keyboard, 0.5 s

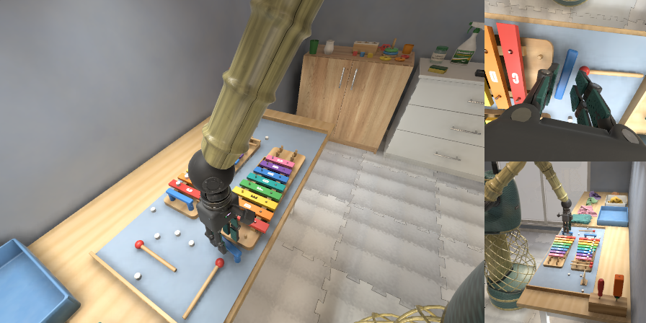R -69 505 306, 0 100 0, -67 0 -74, 32. Base. Camera 581, -3 64 77, 100 5 0

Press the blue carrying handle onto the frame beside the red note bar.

> a1 f21
